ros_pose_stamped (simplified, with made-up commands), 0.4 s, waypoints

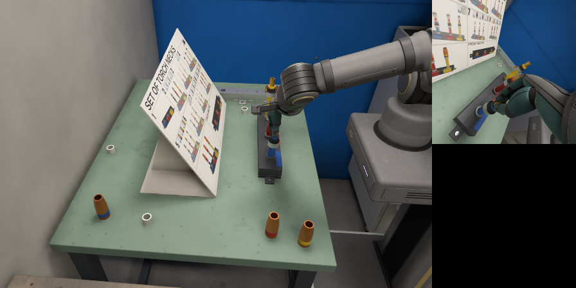R 420 87 132, 0 0 -100, 7 -100 0, 5, tips 13 30 105, 19 44 105, 5 51 105. Base. Camera 515 742 627, 6 -76 -64, -100 -7 0
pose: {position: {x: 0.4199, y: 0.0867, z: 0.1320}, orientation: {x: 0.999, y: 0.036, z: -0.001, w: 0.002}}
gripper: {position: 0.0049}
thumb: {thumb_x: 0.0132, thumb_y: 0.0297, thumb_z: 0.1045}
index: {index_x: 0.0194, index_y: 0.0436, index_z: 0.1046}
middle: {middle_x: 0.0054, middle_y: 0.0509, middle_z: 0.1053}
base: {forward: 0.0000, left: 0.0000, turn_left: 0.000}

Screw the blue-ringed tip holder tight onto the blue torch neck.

pose: {position: {x: 0.4190, y: 0.0877, z: 0.1295}, orientation: {x: 0.987, y: 0.041, z: -0.152, w: 0.007}}
gripper: {position: 0.0096}
thumb: {thumb_x: 0.0132, thumb_y: 0.0271, thumb_z: 0.1047}
index: {index_x: 0.0195, index_y: 0.0453, index_z: 0.1046}
middle: {middle_x: 0.0056, middle_y: 0.0536, middle_z: 0.1057}
base: {forward: 0.0001, left: 0.0002, turn_left: 0.001}
